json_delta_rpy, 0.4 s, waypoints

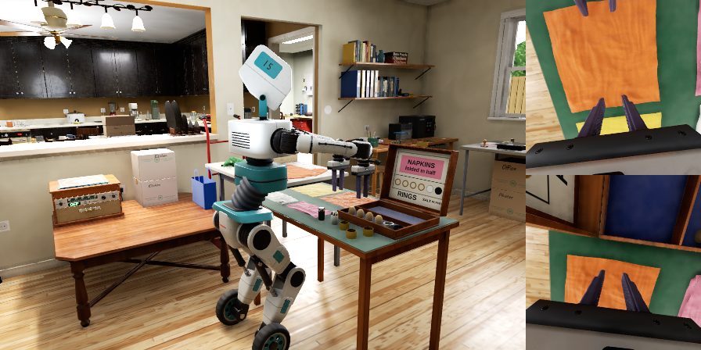R 551 -219 51, 0 0 -100, -100 5 0, 40. L 561 -29 51, 0 0 -100, -100 5 0, 40. Base. Camera -909 -1458 578, 54 81 -21, 83 -56 -2

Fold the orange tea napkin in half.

{"right": {"position": {"x": 0.0, "y": 0.1, "z": -37.6}}, "left": {"position": {"x": -0.1, "y": 0.4, "z": -37.2}, "rotation": {"roll": 0.0, "pitch": -0.1, "yaw": 0.0}}, "base": {"forward": 0.1, "left": 0.0, "turn_left": 0.0}}
